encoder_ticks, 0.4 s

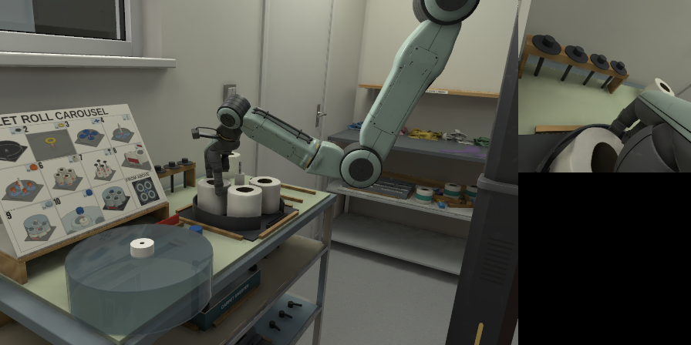R joints -24 14 101 -31 -94 52, 611 129 981, 0 1 -100, 80 -59 0, 62, tips 19 1 149, 19 111 151, 8 54 76, -14 51 67. Torso joints 773. Base. Camera -119 988 1342, 53 -80 -27, -82 -56 5
1778,2206,3199,1692,980,2641,62,19,1,149,19,111,151,8,54,76,-14,51,67,773,0,0,2048

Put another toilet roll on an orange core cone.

1778,2207,3198,1692,980,2641,75,19,-7,149,19,120,150,8,53,83,-14,50,74,773,0,0,2048
